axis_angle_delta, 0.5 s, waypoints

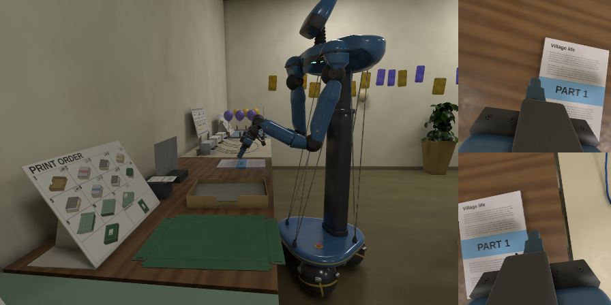R 442 -258 81, 48 -15 -87, -31 -95 -1, 0. L 520 -16 83, 48 -16 -86, -31 -95 0, 0. Base. Camera 865 1420 395, -19 -96 -19, -98 20 -4

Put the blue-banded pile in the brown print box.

right position: 0.1 0.2 -0.5; rotation: -0.98 0.16 -0.10 0.2; gripper: 0.0
left position: 0.0 0.1 -0.6; rotation: -0.89 0.43 -0.14 0.1
base: 0.0 0.0 0.0
